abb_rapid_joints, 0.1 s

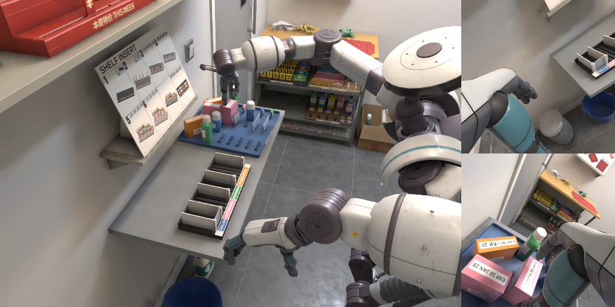R joints 132 44 -106 80 69 -105 123, 846 -421 157, 0 1 -100, -3 -100 -1, 78, tips 21 9 153, 30 108 155, 6 107 154. L joints 78 129 -46 135 101 -42 21, 439 506 263, 0 0 -100, -100 0 0, 119, tips 22 14 152, 30 -130 154, 6 -130 154. Torso joints 394. Base. Camera 342 1014 972, 26 -75 -61, -95 -33 0
T_ROB_R: MoveAbsJ [132.1,44.2,-105.7,79.5,69.4,-105.2,123.1], vmax, fine, tool0;
T_ROB_R: g_MoveTo 78.4;
T_ROB_R: Set_thumb [21.3,8.6,153.0];
T_ROB_R: Set_index [29.8,107.5,154.7];
T_ROB_R: Set_middle [5.8,107.3,154.4];
T_ROB_L: MoveAbsJ [77.5,128.7,-45.7,135.2,101.2,-42.4,20.7], vmax, fine, tool0;
T_ROB_L: g_MoveTo 119.0;
T_ROB_L: Set_thumb [21.5,13.7,151.9];
T_ROB_L: Set_index [29.9,-129.7,153.6];
T_ROB_L: Set_middle [5.8,-130.2,154.5];
Set_torso [393.6];
Set_base [0.0,0.0,0.0];

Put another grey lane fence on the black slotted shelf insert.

T_ROB_R: MoveAbsJ [131.9,44.1,-107.0,76.6,69.8,-104.5,123.9], vmax, fine, tool0;
T_ROB_R: g_MoveTo 86.7;
T_ROB_R: Set_thumb [21.3,2.9,153.0];
T_ROB_R: Set_index [29.8,112.2,154.7];
T_ROB_R: Set_middle [5.8,112.6,154.4];
T_ROB_L: MoveAbsJ [77.7,128.8,-45.5,135.1,101.7,-42.6,20.4], vmax, fine, tool0;
Set_torso [390.9];
Set_base [0.0,-0.1,0.0];
